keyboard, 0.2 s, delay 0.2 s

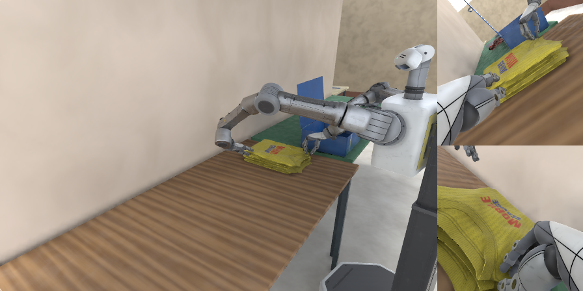R 533 683 1604, -21 97 10, -87 -23 43, 10, tips 16 34 135, 25 60 136, 7 62 135, -11 60 131. L 106 653 1400, 10 99 14, -58 17 -80, 39, tips 31 -105 101, 29 -155 104, 4 -166 110, -19 -157 106. Base. Camera 741, -1 36 93, 100 2 0

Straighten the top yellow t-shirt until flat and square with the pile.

R> a2 r1 s1 i1 j2 x10 thumb 0 3 0 index 0 -2 0 middle 0 -4 0 ring 0 -3 0 L> x1
